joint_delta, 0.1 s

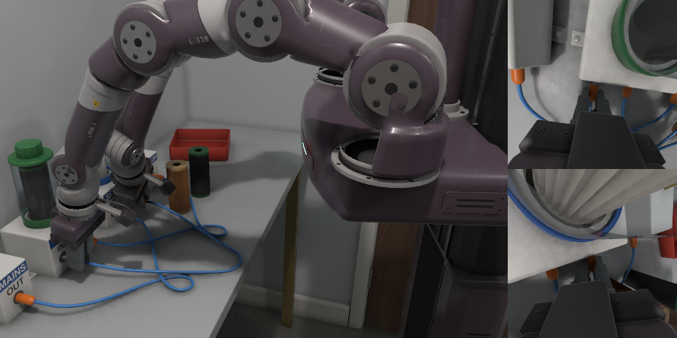R joints -13 63 37 55 -55 43 71, 506 -215 837, 8 -55 -83, -21 -83 52, 14. L joints -17 69 21 59 14 19 -9, 560 15 837, 19 -14 -97, -25 -96 9, 14. Torso joints 821. Base. Camera 197 719 1382, 5 -90 -44, -100 -5 0

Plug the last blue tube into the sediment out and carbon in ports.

R505515485487508506483486 L500516486481490515511486 B500500500
